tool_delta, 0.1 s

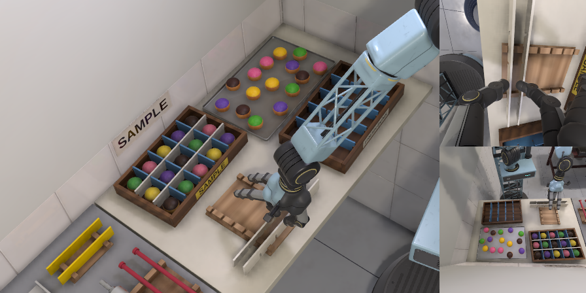R -15 1425 925, -16 98 13, -75 -21 62, 12, tips 0 -19 176, 30 124 157, 0 17 178, -30 125 156. Base. Camera 1508, -10 77 63, 99 13 0

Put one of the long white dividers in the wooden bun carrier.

R500496521500500500501t500500500i500500501m500501500r500500500
